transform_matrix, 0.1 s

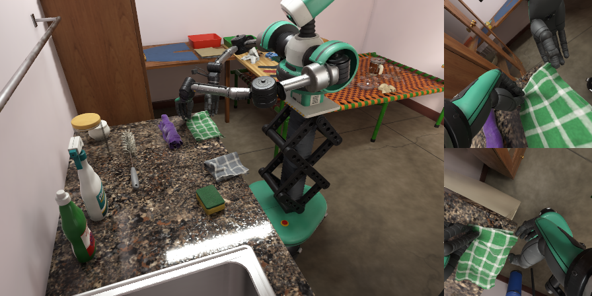R 433 -160 158, 29 81 -50, 0 -53 -85, 46, tips 15 16 124, 21 77 125, 4 77 125, -12 78 122, -28 80 109. L 544 -133 165, 0 -1 -100, 2 100 -1, 0, tips 15 -38 125, 22 -51 126, 4 -48 125, -13 -47 122, -28 -49 110. Base. Camera 803 1080 826, -27 -77 -57, -94 34 -1
right matrix: 0.956 0.005 0.293 0.433 -0.247 -0.526 0.814 -0.160 0.158 -0.850 -0.502 0.158; gripper: 0.046; thumb: 0.015 0.016 0.124; index: 0.021 0.077 0.125; middle: 0.004 0.077 0.125; ring: -0.012 0.078 0.122; little: -0.028 0.080 0.109
left matrix: -1.000 0.017 0.000 0.544 0.017 1.000 -0.007 -0.133 0.000 -0.007 -1.000 0.165; gripper: 0.000; thumb: 0.015 -0.038 0.125; index: 0.022 -0.051 0.126; middle: 0.004 -0.048 0.125; ring: -0.013 -0.047 0.122; little: -0.028 -0.049 0.110
base: 0.000 0.000 0.000

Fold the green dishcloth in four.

right matrix: 0.959 -0.001 0.283 0.434 -0.243 -0.516 0.822 -0.154 0.145 -0.857 -0.495 0.159; index: 0.021 0.078 0.125; middle: 0.003 0.077 0.125
left thumb: 0.020 -0.078 0.102; index: 0.018 -0.026 0.114; middle: 0.005 -0.037 0.119; ring: -0.013 -0.048 0.121
